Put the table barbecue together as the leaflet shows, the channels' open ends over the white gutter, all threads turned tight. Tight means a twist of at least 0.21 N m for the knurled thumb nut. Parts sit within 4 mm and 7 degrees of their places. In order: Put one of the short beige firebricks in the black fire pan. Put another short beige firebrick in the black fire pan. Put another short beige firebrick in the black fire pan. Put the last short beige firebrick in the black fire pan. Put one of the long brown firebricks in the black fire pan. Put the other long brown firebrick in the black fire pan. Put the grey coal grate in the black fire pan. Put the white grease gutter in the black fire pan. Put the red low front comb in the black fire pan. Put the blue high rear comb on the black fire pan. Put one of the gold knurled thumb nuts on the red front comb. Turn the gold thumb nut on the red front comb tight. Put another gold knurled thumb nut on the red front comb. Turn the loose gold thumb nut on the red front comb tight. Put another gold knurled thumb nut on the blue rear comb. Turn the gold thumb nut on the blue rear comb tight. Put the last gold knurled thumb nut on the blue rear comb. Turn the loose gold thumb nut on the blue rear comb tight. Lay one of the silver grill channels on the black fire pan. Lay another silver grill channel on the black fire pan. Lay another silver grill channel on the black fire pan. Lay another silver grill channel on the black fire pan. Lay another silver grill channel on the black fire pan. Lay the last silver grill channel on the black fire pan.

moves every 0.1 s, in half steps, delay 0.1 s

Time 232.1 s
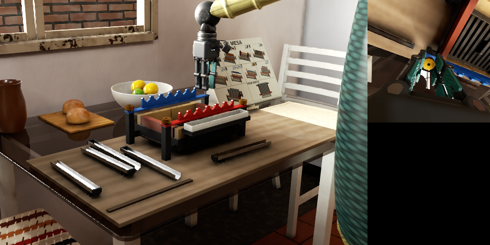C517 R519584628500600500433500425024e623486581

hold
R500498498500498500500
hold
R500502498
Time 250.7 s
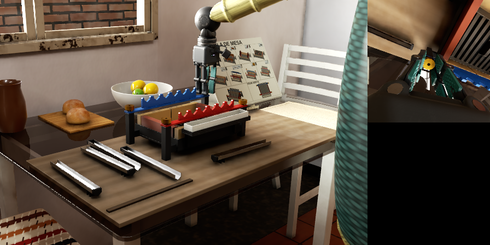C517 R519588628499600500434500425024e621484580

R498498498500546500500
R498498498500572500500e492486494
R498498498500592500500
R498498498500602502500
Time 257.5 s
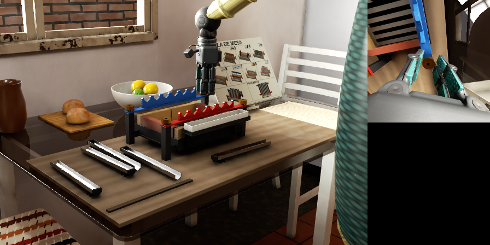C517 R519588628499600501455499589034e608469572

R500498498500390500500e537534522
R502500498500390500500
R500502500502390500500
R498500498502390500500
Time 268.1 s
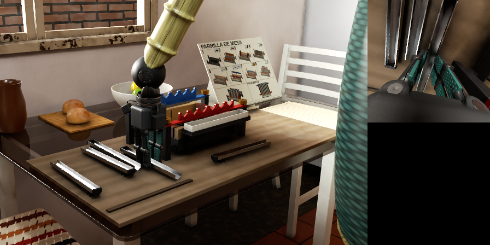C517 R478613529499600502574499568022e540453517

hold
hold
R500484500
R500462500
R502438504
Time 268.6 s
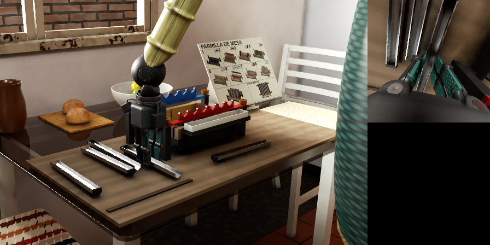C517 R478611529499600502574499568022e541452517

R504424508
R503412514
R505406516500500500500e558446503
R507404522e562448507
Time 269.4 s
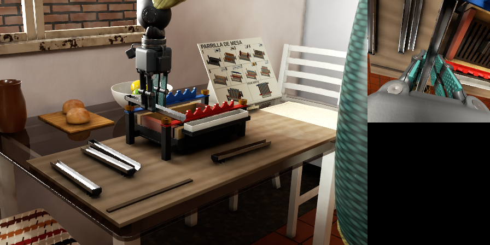C517 R481577541498600503573499568022e562432518

R525484597
R524488587
R521496573
R513502557504500500500
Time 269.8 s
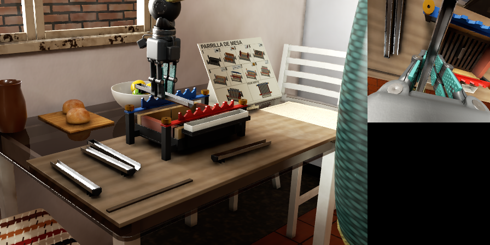C517 R486574560498600503574500568022e571434529

R508504538
R505502520
hold
hold
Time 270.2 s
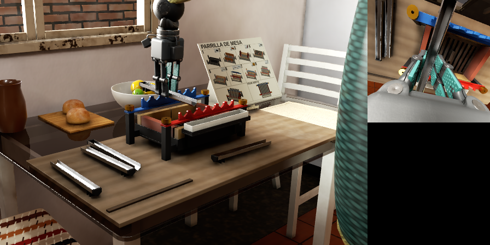C517 R488575568497600504574499568022e572436533

R500508498
R500520498
R500528500
R500530500
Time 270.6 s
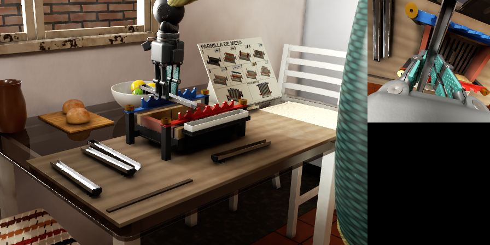C517 R488579568498600504574499568022e571437533

R500528498
R500522498
R500516500e500510510
R500510500e502508510
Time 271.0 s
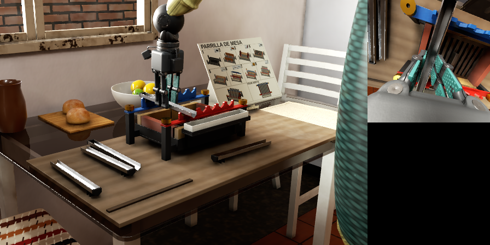C517 R488584568497600505573499568022e568440534

Re500504504
hold
hold
R500500500500500500512
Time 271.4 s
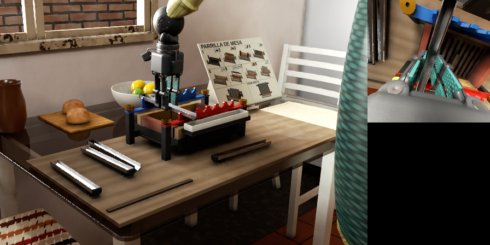C517 R488585568497600505573499568022e569441535

hold
hold
R500500498
R500490498
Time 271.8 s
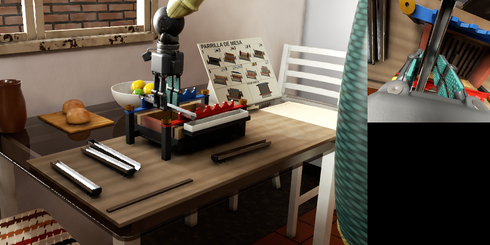C517 R488585568497600504573499568034e569441535

R500474498
R508456496500494500500
R522446495500484500500
R547454490500466500500
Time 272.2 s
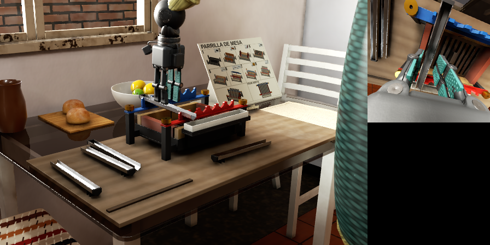C517 R490577567497600504569499572034e574436534

R575476484498442500500
R593494478498426498500
R599498479498422498500e608494545
R597498477500422498500e610500545
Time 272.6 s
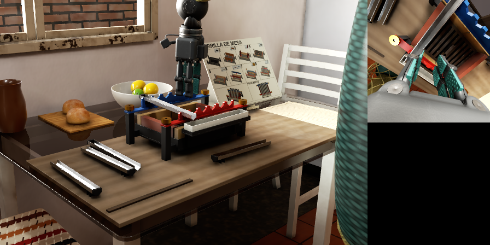C517 R506574564496600503533499594034e589432539

R597504475500422498500e608506543
R597514477500424496500e598514541
R593526478500426496500
R587538480500432496500
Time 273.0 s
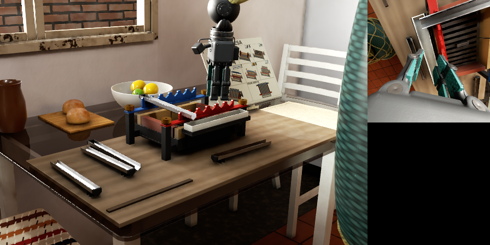C517 R527575559497600501476498597034e612433548

R579550482500438498500
R559566485500452498500
R534586492500472498500e480540533
R516590495500486498500
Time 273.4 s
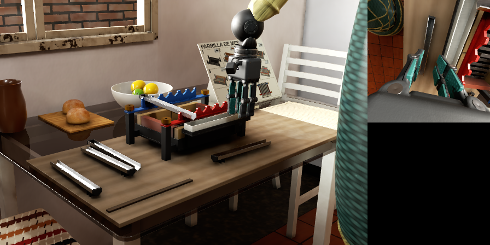C517 R542588556498600500439498579034e623438555

R512582497498492498500
R510560496500494500500
R504540498
R500524498
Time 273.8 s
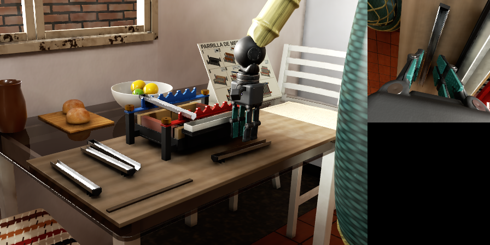C517 R545604555499600499434499575034e614446560

hold
R500502500
hold
hold
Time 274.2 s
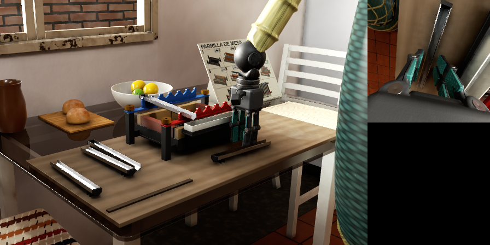C517 R545606555498600500434499575034e611447560

R498510500
R498522500
R500528500e484518509
R500524498e486516507
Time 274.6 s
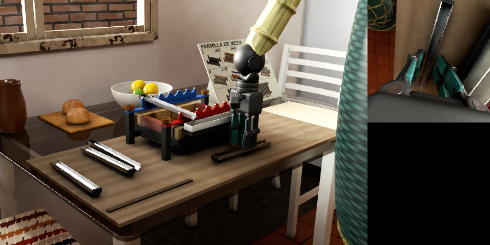C517 R544610555499600500434499575034e609449561

R500518498e486510503
R498512500e488506501
Re494504502
hold
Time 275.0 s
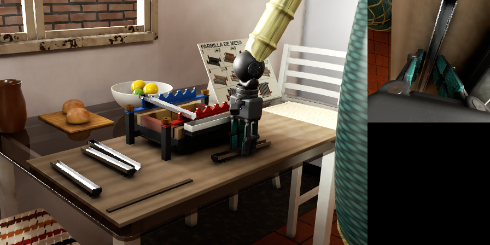C517 R544613555498600500434499575034e606451562

hold
hold
R500500500500500500466
hold
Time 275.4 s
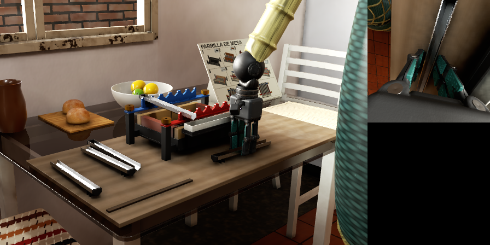C517 R544613555498600500434499575034e606451562

hold
hold
R500498498
R500486498
R500472498
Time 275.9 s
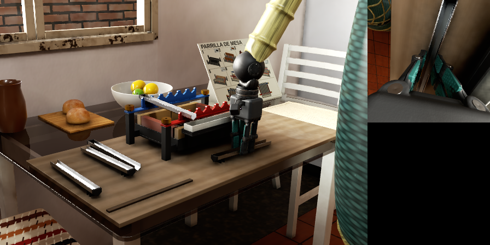C517 R544613555498600500434499575022e606451562

R500458498
R498448500
R494436502500504500500
R492424502500508500500e555470487
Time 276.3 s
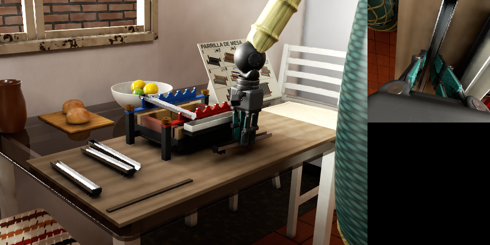C517 R544604555498600500435499576022e614445559

R488410503498512500500e563468483
R486400505498512500500e559466477
R482398505500516500500e551464472
R474406507500522500500e533466474
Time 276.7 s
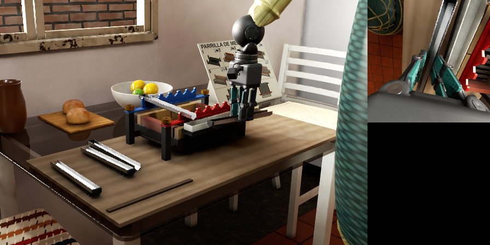C517 R542584556498600500441499581022e627437554

R459432514500534500500e497474476
R447462521500546500500
R437488525498554500500
R431500525500560502500
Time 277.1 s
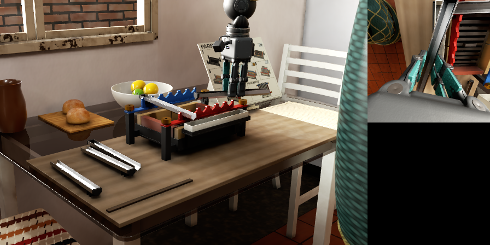C517 R534572559498600500462499593022e624433550

R431504525502562502500
R431504527502562502500
R431504527500562502500e421502480
R431504527500562502500e423506480
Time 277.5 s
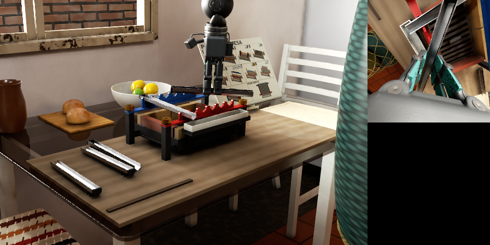C517 R519572565497600501508499600022e606431545

R431504527502562502500e421506474
R433504525502562502500
R441502523502554502500
R451502520502544502500
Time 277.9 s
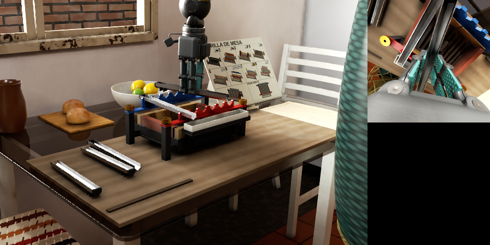C517 R502574571497600503557499582022e585434539

R465504514502534502500
R478504509502522502500
R488500503502510500500
hold
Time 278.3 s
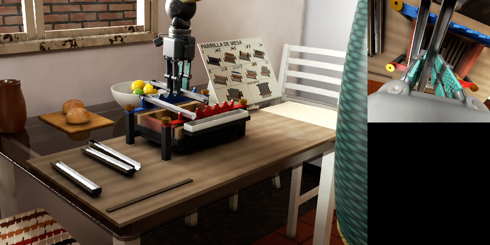C517 R496575574497600504573499568022e579435536

R500498500500500500500
hold
hold
hold
